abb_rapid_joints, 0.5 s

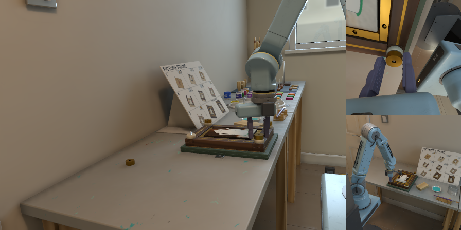R joints 56 15 34 142 -27 31 -129, 330 -131 67, 0 0 -100, -91 -42 0, 32. Torso joints 397. Base. Camera 203 691 304, 44 -87 -20, -90 -43 -7
MoveAbsJ [56.2,15.2,34.2,142.0,-26.5,30.8,-128.7], vmax, fine, tool0;
g_MoveTo 32.2;
Set_torso [397.4];
Set_base [0.0,0.0,0.0];

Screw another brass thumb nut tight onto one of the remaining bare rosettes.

MoveAbsJ [66.3,18.7,46.0,140.2,-36.4,34.2,-161.2], vmax, fine, tool0;
Set_base [0.0,-0.2,0.0];
